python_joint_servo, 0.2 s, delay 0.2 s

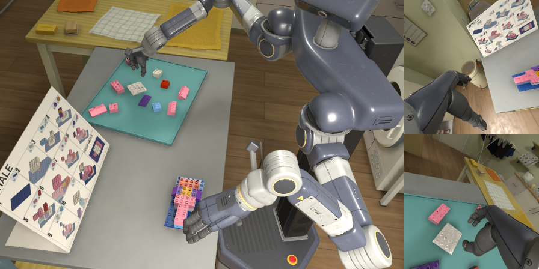R joints 56 100 -113 81 64 -67 97, 561 -430 86, 2 2 -100, 51 -86 0, 43, tips 15 18 124, 24 76 126, 6 75 125, -10 40 66, -22 39 60. L joints 89 81 -48 108 84 -97 13, 391 404 281, 0 0 -100, -100 0 0, 96, tips 15 12 123, 21 -106 124, 4 -106 125, -13 -107 122, -28 -104 102. Torso joints 548. Base. Camera 508 794 1034, -13 -66 -74, -99 13 5
right.servo_j([0.970, 1.737, -1.973, 1.422, 1.113, -1.162, 1.693])
right.gripper.move(0.043)
right.move_thumb(0.015, 0.018, 0.124)
right.move_index(0.024, 0.076, 0.126)
right.move_middle(0.006, 0.075, 0.125)
right.move_ring(-0.010, 0.040, 0.066)
right.move_little(-0.022, 0.039, 0.060)
left.servo_j([1.560, 1.414, -0.843, 1.891, 1.470, -1.684, 0.225])
left.gripper.move(0.096)
left.move_thumb(0.015, 0.012, 0.123)
left.move_index(0.021, -0.106, 0.124)
left.move_middle(0.004, -0.106, 0.125)
left.move_ring(-0.013, -0.107, 0.122)
left.move_little(-0.028, -0.104, 0.102)
torso.move(0.548)
base.move(0.000, 0.000, 0.000)

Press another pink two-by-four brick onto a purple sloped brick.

right.servo_j([0.977, 1.680, -1.986, 1.092, 1.192, -1.085, 1.465])
right.move_middle(0.006, 0.076, 0.125)
right.move_ring(-0.010, 0.040, 0.065)
right.move_little(-0.022, 0.040, 0.059)
left.servo_j([1.561, 1.411, -0.844, 1.893, 1.468, -1.683, 0.224])
torso.move(0.549)
